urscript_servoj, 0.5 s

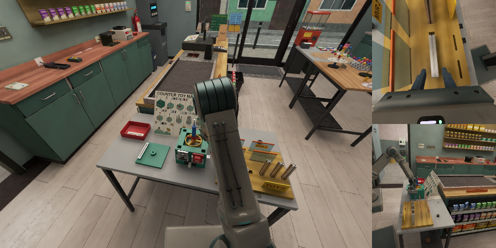R joints -18 40 -18 117 -29 38 -46, 473 -82 44, -14 -48 -86, -96 27 0, 40. Torso joints 518. Base. Head -1 41. Camera 8 148 734, 75 -2 -66, -3 -100 0
servoj([-0.3105, 0.6912, -0.3071, 2.0485, -0.5025, 0.6664, -0.8083])
rq_move(162)
set_torso([0.518])
set_base([0.000, 0.000, 0.0000])
set_head([-0.0254, 0.7242])

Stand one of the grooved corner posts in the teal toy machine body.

servoj([-0.3026, 0.7160, -0.3134, 2.0544, -0.5114, 0.6326, -0.8006])
set_base([0.000, 0.000, -0.0001])
set_head([-0.0276, 0.7247])
